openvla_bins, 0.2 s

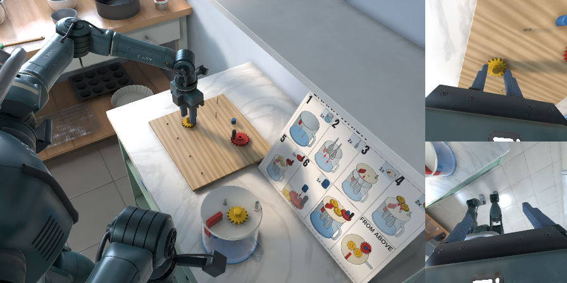R -81 250 590, 0 68 74, 25 71 -65, 110. L -78 -81 1220, 1 68 74, 64 56 -52, 36. Base. Camera 1746, 0 -68 -74

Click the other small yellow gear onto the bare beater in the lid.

128 128 128 128 128 128 255 128 133 133 128 127 129 0 128 128 128
